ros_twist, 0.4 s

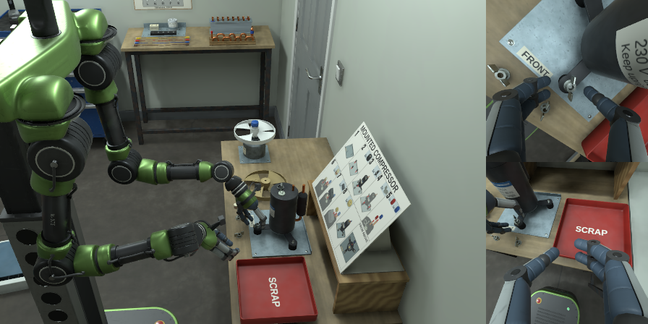R 462 -106 982, 68 19 -71, 27 -96 0, 23, tips 0 -20 145, 12 19 147, -12 19 147. L 562 115 872, 30 -3 -95, 65 -72 22, 50, tips 0 34 146, 12 -33 147, -12 -33 147. Base. Camera 419 -1079 2017, 6 81 -59, 100 -8 1

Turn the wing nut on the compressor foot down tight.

right_twist: {linear: {x: 0.000, y: 0.000, z: 0.000}, angular: {x: 0.00, y: 0.00, z: 0.00}}
right_gripper: {position: 0.023}
right_thumb: {thumb_x: 0.000, thumb_y: 0.000, thumb_z: 0.000}
right_index: {index_x: 0.000, index_y: 0.000, index_z: 0.000}
right_middle: {middle_x: 0.000, middle_y: 0.000, middle_z: 0.000}
left_twist: {linear: {x: -0.013, y: 0.009, z: -0.008}, angular: {x: -0.08, y: -0.03, z: -0.02}}
left_gripper: {position: 0.050}
left_thumb: {thumb_x: 0.000, thumb_y: 0.000, thumb_z: 0.000}
left_index: {index_x: 0.000, index_y: 0.000, index_z: 0.000}
left_middle: {middle_x: 0.000, middle_y: 0.000, middle_z: 0.000}
cmd_vel: {linear: {x: 0.000, y: 0.000}, angular: {z: 0.000}}
